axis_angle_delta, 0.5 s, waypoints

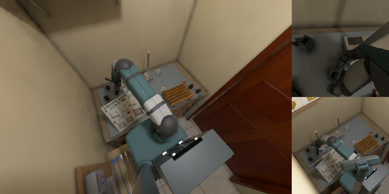R 663 129 848, -16 50 -85, 63 -61 -48, 51, tips 15 14 124, 24 80 125, 7 80 125. Base. Camera -1 140 1695, 45 -25 -86, -49 -87 0

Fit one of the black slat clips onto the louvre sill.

position: 0.1 0.4 -1.6; rotation: 0.33 -0.93 -0.15 0.3; gripper: 2.8; thumb: 0.0 1.2 0.0; index: 0.0 -1.2 0.0; middle: 0.0 -1.3 0.0
base: 0.0 0.0 0.0
